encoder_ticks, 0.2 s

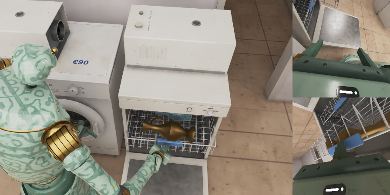R joints 26 42 -41 78 57 -9 6, 586 -296 86, 78 33 -53, -26 94 20, 0. L joints -10 20 -37 99 -145 26 -45, 283 22 23, 40 -68 -61, -78 -61 16, 110. Torso joints 215. Camera 17 -806 1420, 41 49 -77, 78 -63 1
2349,2528,1583,2932,2692,1942,2112,0,1935,2277,1627,3173,400,2341,1538,110,215

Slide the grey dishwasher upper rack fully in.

2415,2433,1581,2853,2670,1909,2109,0,1937,2278,1627,3172,401,2341,1538,110,215
